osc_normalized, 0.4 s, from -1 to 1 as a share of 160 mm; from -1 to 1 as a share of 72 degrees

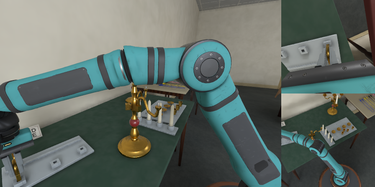R 556 725 61, -1 -1 -100, -18 98 -1, 10. Base. Camera 67 605 411, 77 -58 -28, -60 -80 1

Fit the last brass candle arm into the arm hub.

[-0.047, -0.432, 0.314, 0.005, 0.000, 0.126, 1.00, 0.000, 0.000, 0.000]
